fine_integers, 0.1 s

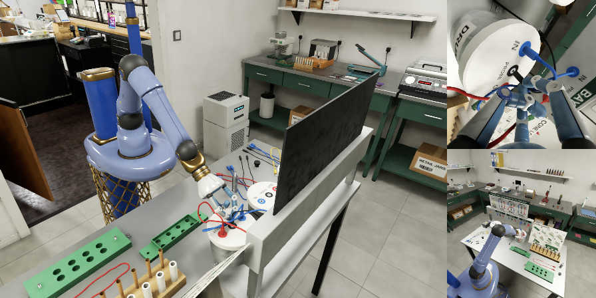R 689 -56 152, 76 1 -65, 65 -1 76, 16, tips 0 28 100, 7 7 144, -8 6 144. Base. Camera 1102 -564 794, -57 64 -51, 75 67 2
68853,-5607,15181,17208,17032,8046,1570,0,2827,10012,685,656,14355,-759,621,14378,0,0,0

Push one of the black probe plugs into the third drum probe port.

68687,-5493,14800,18282,18221,6761,1358,0,2823,10114,-749,273,13514,675,238,13532,4,-1,0
